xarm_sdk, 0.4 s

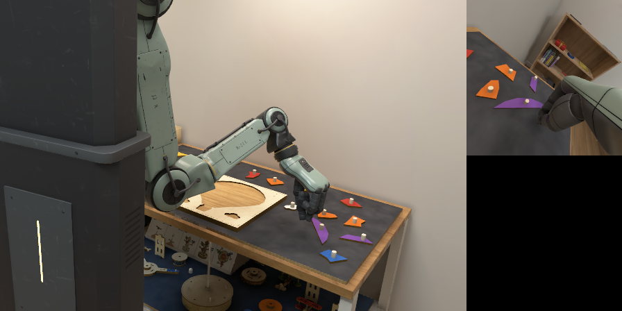R 426 -309 67, 0 0 -100, -19 -98 0, 0, tips 19 48 149, 22 63 150, 8 52 84, -13 49 74. Base. Camera -655 -477 579, 89 32 -32, 36 -93 8
arm.set_servo_cartesian([425.9, -308.7, 66.7, -179.9, 0.0, -10.9])
arm.set_gripper_position(0)
arm.move_thumb(19.3, 47.6, 149.0)
arm.move_index(22.3, 62.6, 150.5)
arm.move_middle(7.9, 52.1, 83.6)
arm.move_ring(-13.5, 49.4, 73.8)
base.move(0.0, 0.0, 0.0)

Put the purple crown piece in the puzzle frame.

arm.set_servo_cartesian([450.6, -333.4, 66.6, -179.9, -0.1, -14.9])
arm.set_gripper_position(61)
arm.move_thumb(19.3, 36.2, 148.0)
arm.move_index(20.8, 76.2, 151.0)
arm.move_middle(7.9, 52.1, 89.8)
arm.move_ring(-13.5, 48.5, 79.9)
